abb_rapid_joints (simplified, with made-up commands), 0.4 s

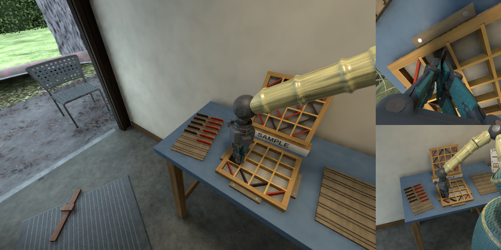R joints 131 29 38 117 119 59 46, 644 -173 52, -13 -3 -99, 26 -97 0, 5. Torso joints 593. Base. Camera 171 -46 608, 76 13 -64, 14 -99 -4
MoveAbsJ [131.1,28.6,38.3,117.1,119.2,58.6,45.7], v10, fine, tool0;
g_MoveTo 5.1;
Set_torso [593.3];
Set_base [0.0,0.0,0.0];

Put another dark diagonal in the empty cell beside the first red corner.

MoveAbsJ [128.7,27.7,38.7,114.6,121.8,61.1,43.5], v40, fine, tool0;
g_MoveTo 0.0;
Set_base [-0.1,0.1,0.0];
